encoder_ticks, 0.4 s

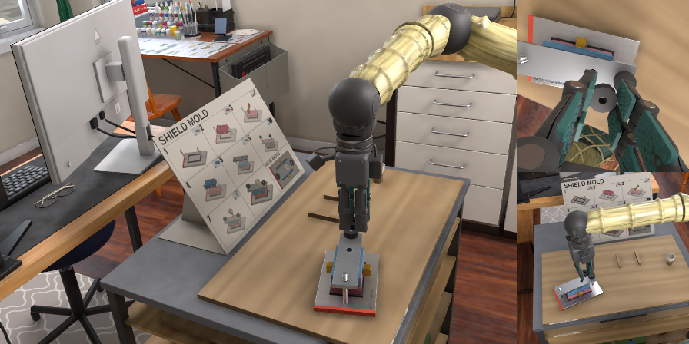R joints 108 0 88 95 -72 -87 -104, 566 296 141, 0 -1 -100, 30 -95 1, 25. Torso joints 432. Camera 176 1083 698, 55 -70 -46, -81 -58 -9
3274,2046,3053,3126,1223,1054,869,25,432

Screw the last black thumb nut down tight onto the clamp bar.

3237,1969,3093,3070,1188,1022,382,0,433
